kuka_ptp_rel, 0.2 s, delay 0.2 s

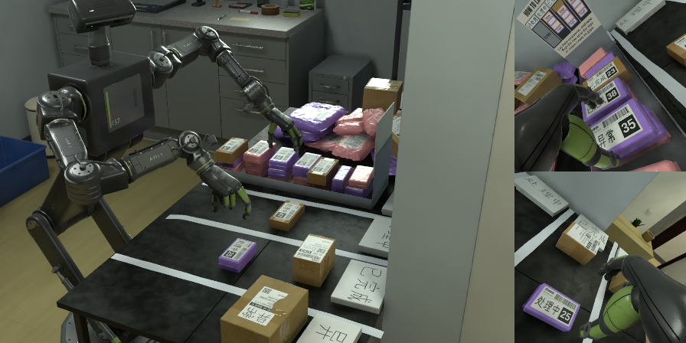R joints 72 34 -78 106 39 -78 67, 536 -82 184, 7 1 -100, 99 10 7, 84, tips 15 -3 125, 23 96 125, 6 96 125, -10 40 66, -22 39 59. L joints 52 99 -80 115 45 -30 54, 392 477 129, 7 2 -100, -99 -15 -8, 83, tips 15 2 124, 24 -95 125, 7 -96 125, -10 -40 66, -21 -39 60. Torso joints 413. Base. Camera 1407 -1339 1073, -47 76 -45, 85 52 -2

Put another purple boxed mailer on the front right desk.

R: PTP_REL {A1 0.09, A2 0.02, A3 0.08, A4 0.05, A5 0.11, A6 -0.07, A7 -0.04}
R: GRIP(83.8)
L: PTP_REL {A1 -0.56, A2 -1.12, A3 -1.49, A4 -0.98, A5 -4.05, A6 0.93, A7 3.59}
L: GRIP(73.8)
L: SET_thumb({thumb_x 0.1, thumb_y 1.7, thumb_z -0.3})
L: SET_index({index_x 0.0, index_y 0.1, index_z -0.5})
L: SET_middle({middle_x 0.0, middle_y -0.3, middle_z 0.0})
L: SET_ring({ring_x 0.0, ring_y 0.8, ring_z 0.0})
L: SET_little({little_x -1.0, little_y 0.0, little_z 0.5})
